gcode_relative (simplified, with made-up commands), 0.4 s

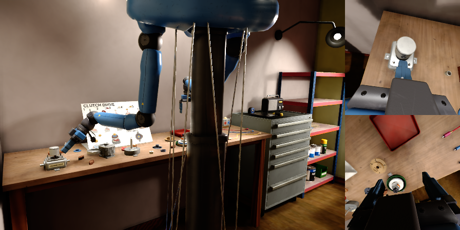R 635 -141 215, 0 0 -100, 0 -100 0, 94. L 227 646 83, -24 66 -71, 94 34 0, 0. Base. Camera -1098 385 464, 96 -23 -15, -23 -97 1

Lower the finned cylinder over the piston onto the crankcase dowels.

T2 G91 G1 X21.9 Y-38.7 Z16.3 A-7.9 B1.6 C-11.2 S40.0
